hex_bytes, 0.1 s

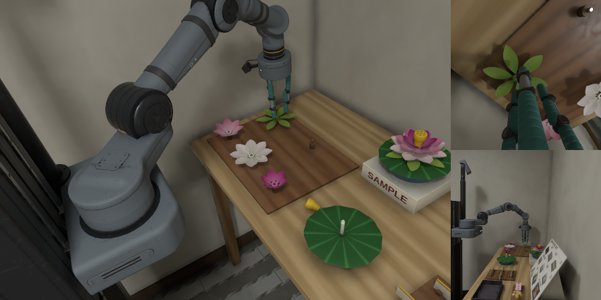R 83 612 950, 0 100 6, 48 5 -88, 40. Base. Camera 699, -10 62 78, 99 15 0

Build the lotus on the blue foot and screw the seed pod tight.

8177B88137D37D77EFB0E800800800
